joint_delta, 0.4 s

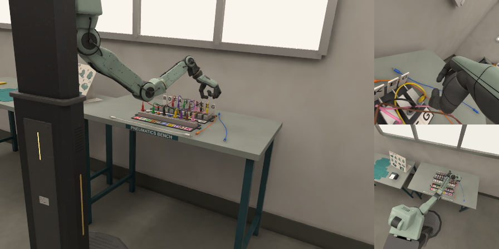R joints 23 48 71 -30 -85 48, 753 -385 997, 14 -8 -99, 25 -96 11, 11, tips 22 35 128, 23 78 131, 8 52 90, -13 48 79. Torso joints 608. Base. Camera -963 -837 1400, 90 31 -31, 34 -94 7

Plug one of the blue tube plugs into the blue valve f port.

R544510481573505568501t500500500i500501500m500500500r500500500 B500500500
